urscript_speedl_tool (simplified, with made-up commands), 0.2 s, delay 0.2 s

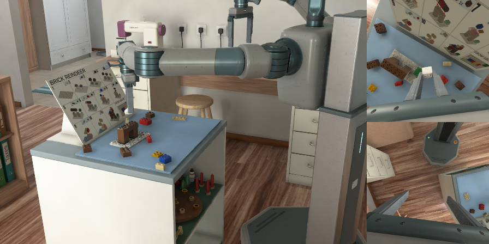R 269 355 1970, 0 100 0, -72 0 -70, 128. L -239 578 1654, 0 100 0, -25 -1 97, 30. Camera 685, -1 36 93, 100 2 0

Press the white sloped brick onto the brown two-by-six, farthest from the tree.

right: speedl(in_tool([0.000, 0.000, 0.000, 0.00, 0.00, 0.00]), a=5)
right: rq_move(0)
left: speedl(in_tool([0.076, -0.126, -0.026, -0.01, -0.01, -0.68]), a=5)
left: rq_move(252)
